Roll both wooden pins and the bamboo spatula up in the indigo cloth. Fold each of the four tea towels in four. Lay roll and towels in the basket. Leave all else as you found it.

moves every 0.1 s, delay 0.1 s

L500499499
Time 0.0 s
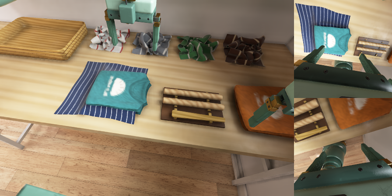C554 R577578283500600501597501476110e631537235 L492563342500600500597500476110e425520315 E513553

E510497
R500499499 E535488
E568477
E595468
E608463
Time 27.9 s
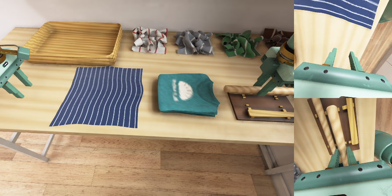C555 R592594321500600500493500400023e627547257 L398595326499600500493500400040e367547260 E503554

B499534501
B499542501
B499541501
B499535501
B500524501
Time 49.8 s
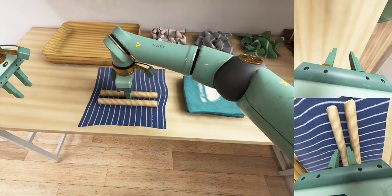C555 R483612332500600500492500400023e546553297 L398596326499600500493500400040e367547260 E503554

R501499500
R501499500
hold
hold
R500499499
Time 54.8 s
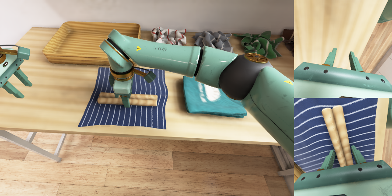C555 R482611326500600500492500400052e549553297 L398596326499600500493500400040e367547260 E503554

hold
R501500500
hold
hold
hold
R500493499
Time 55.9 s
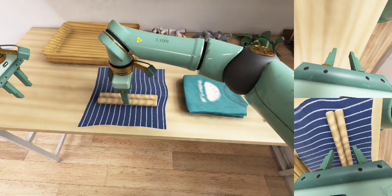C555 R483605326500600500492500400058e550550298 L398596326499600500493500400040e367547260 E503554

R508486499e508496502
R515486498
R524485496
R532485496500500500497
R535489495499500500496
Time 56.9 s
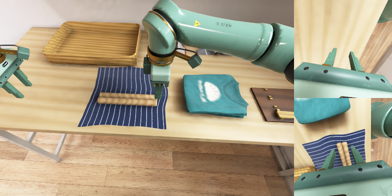C555 R511594322500600500492500400049e577543297 L398595325499600500493500400040e367547260 E503554

R544500494
R545500494499500500497
R546500493499500500496
R548500493
R549500493
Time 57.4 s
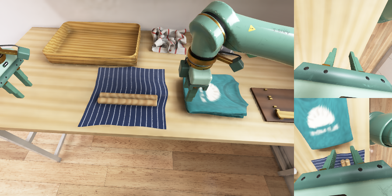C555 R536594319500600500492500400045e599544288 L398596326499600500493500400040e367547260 E503554

R550500493
R551501493e535499469
R551501493e532500467
R550500493
R549500494500500500497
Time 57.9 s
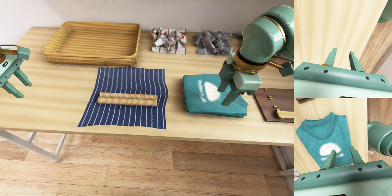C555 R564594315500600500492500400045e619543271 L398595326499600500493500400040e367547260 E503554

R549501494
R548501494
R547500494
R546500494
R543501494
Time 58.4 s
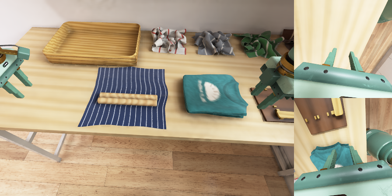C555 R591595311499600500493500400042e630540252 L398596326499600500493500400040e367547260 E503554

R541501495500500499497
R539500495
R537500496
R534501496500500500500
R531502497
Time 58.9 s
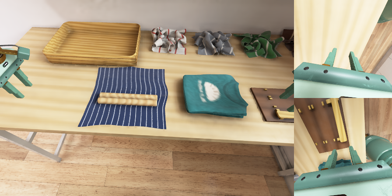C555 R613595308500600500493500400039e635539240 L398596326499600500493500400040e367547260 E503554

R528503497
R525504497
R524507497
R521509498
R520510498
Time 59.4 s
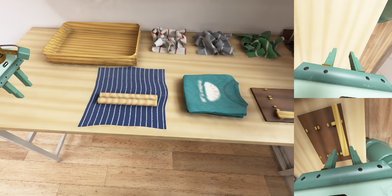C555 R627599307500600500493500400039e636539235 L398596326499600500493500400040e367547260 E503554

R518510498
R511506499
R503501499
hold
hold
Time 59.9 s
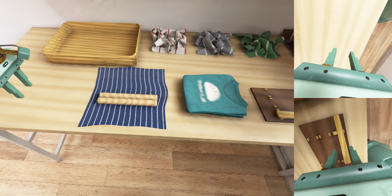C555 R633602306500600500493500400039e636539234 L398596326499600500493500400040e367547260 E503554

R501505499
R501510499500500500497
R501510499
R500509499
R500508499
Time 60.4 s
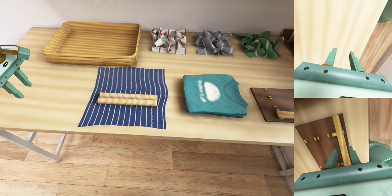C555 R634606306500600500493500400036e636540234 L398596326499600500493500400040e367547260 E503554

R500506499
R500505499
R500504499
R500502500
hold
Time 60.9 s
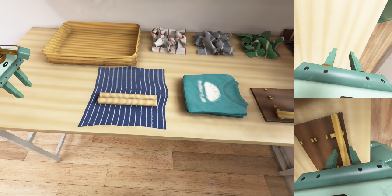C555 R634609305500600500493500400036e636541234 L398596326499600500493500400040e367547260 E503554

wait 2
R500499499500500500496
hold
R500499500500500500496
hold
R500500500500500500496
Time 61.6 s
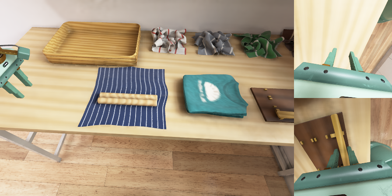C555 R634609305500600500493500400028e636541234 L398596326499600500493500400040e367547260 E503554

hold
R500500499500500500496
hold
R500499500500500500496
hold
hold
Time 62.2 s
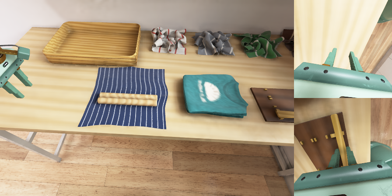C555 R634609306500600500493500400022e636541234 L398596326499600500493500400040e367547260 E503554

hold
R500491499
R499483499
R499481500
R498483500
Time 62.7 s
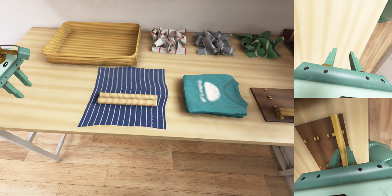C555 R633604306500600500493500400022e636540234 L398596326499600500493500400040e367547260 E503554

R492486501
R485487502
R476488502
R469489503
R465492504
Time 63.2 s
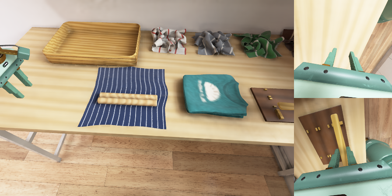C555 R625597307500600500493500400022e636539234 L398596326499600500493500400040e367547260 E503554

R464495504
R463497504
R462499504e495499518
R460500504
R458499505
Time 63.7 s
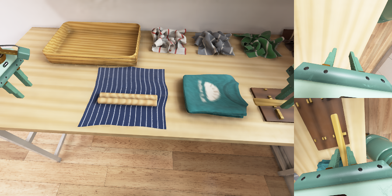C555 R604595310500600500493500400022e634539242 L398596326499600500493500400040e367547260 E503554

R455500505
R453500505
R451499505501500500500
R449499505
R448500506
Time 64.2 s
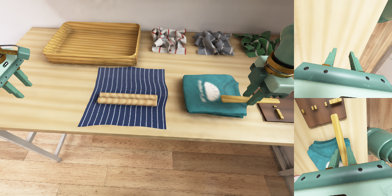C555 R578595313500600500492500400022e628541257 L398595326499600500493500400040e367547260 E503554

R447500507
R446499506
R447499506
R447500506
R448500506
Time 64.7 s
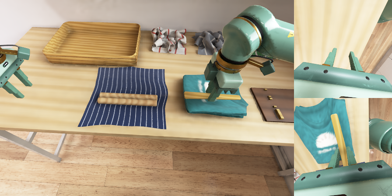C555 R548595317500600500492500400022e612544278 L398595326499600500493500400040e367547260 E503554

R448499506
R449499506
R451500506
R453500506
R455499505
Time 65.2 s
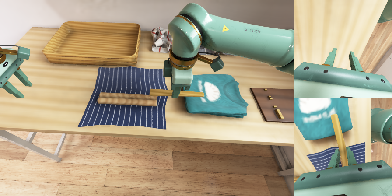C555 R520596321500600499492499400022e589545293 L398596326499600500493500400040e367547260 E503554

R458499505
R461500505e463503507
R464500505e465503505
R468500504e469501503
R472500504e472500502
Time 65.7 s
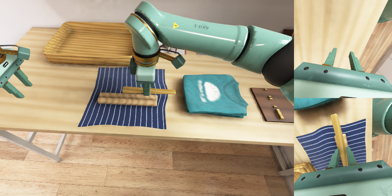C555 R498596324500600499492499400022e568545298 L398596326499600500493500400040e367547260 E503554

R475502504501500500500e475501500
R476505503
R477508502
R480510502
R486511502
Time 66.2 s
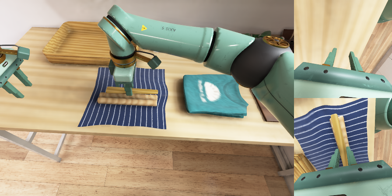C555 R484598326501600500492500400022e552545299 L398595325499600500493500400040e367547260 E503554

R490510501
R495508500
R499506500
R500505500
R500504499
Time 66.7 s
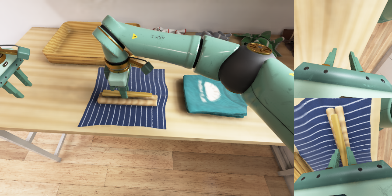C555 R480603326500600500492500400022e547548298 L398595325499600500493500400040e367547260 E503554

R500502499
hold
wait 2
R501501500
R501502500
R500502499
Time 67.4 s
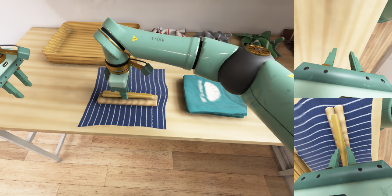C555 R480605326500600500493500400022e547549297 L398595325499600500493500400040e367547260 E503554

R500502499
R500502499
R500502500
R500502500
hold
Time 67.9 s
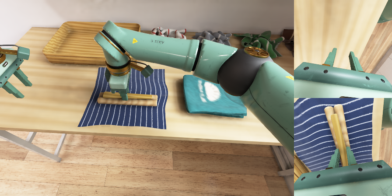C555 R480606326500600500492500400022e547550297 L398595325499600500493500400040e367547260 E503554

R501501499
R501502500
hold
hold
hold
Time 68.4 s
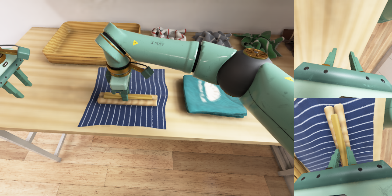C555 R481607326500600500492500400022e547551297 L398595325499600500493500400040e367547260 E503554

R500498499
hold
hold
R500499500500500500515
R500499500500500500510
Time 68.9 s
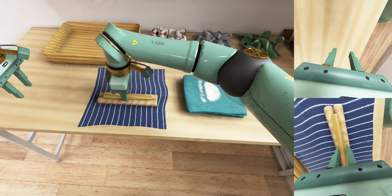C555 R481607326500600500492500400022e547551297 L398595325499600500493500400040e367547260 E503554

hold
hold
hold
hold
R501494499 L503499499
R501489498 L505500498
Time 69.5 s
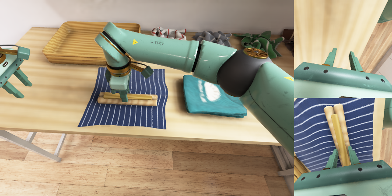C555 R480607326500600500493500400032e547550297 L398595325499600500493500400040e367547260 E503554

R502488498 L508500497
R502490498500500500503 L509500496500500500497
R503492498 L511501496
R504495498 L512501496
R504498497 L514501496
